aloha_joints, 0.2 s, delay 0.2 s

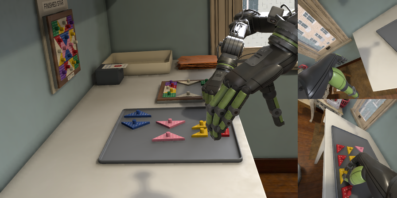R joints 80 68 -93 131 62 -49 29, 390 -173 788, 0 0 -100, 75 67 0, 2, tips 15 34 125, 16 58 126, 6 44 74, -10 40 66, -21 39 59. L joints 69 59 -38 108 65 -96 35, 498 316 971, 0 0 -100, -100 0 0, 96, tips 15 12 123, 21 -106 124, 4 -106 125, -13 -107 122, -28 -104 102. Torso joints 287. Base. Camera 709 846 1223, -8 -94 -33, -99 11 -8
[1.210, 1.031, -0.668, 1.892, 1.134, -1.681, 0.616, 1.00, 0.015, 0.012, 0.123, 0.021, -0.106, 0.124, 0.004, -0.106, 0.125, -0.013, -0.107, 0.122, -0.028, -0.104, 0.102, 1.402, 1.189, -1.625, 2.286, 1.085, -0.863, 0.507, 0.02, 0.015, 0.034, 0.125, 0.016, 0.058, 0.126, 0.006, 0.044, 0.074, -0.010, 0.040, 0.066, -0.021, 0.039, 0.059, 0.287, 0.000, 0.000, 0.000]

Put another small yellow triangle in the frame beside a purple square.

[1.210, 1.031, -0.668, 1.892, 1.134, -1.681, 0.615, 1.00, 0.015, 0.012, 0.123, 0.021, -0.106, 0.124, 0.004, -0.106, 0.125, -0.013, -0.107, 0.122, -0.028, -0.104, 0.102, 1.407, 1.191, -1.621, 2.288, 1.093, -0.868, 0.503, 0.00, 0.015, 0.042, 0.123, 0.017, 0.051, 0.124, 0.006, 0.044, 0.071, -0.010, 0.040, 0.063, -0.020, 0.039, 0.056, 0.287, 0.000, 0.000, 0.000]
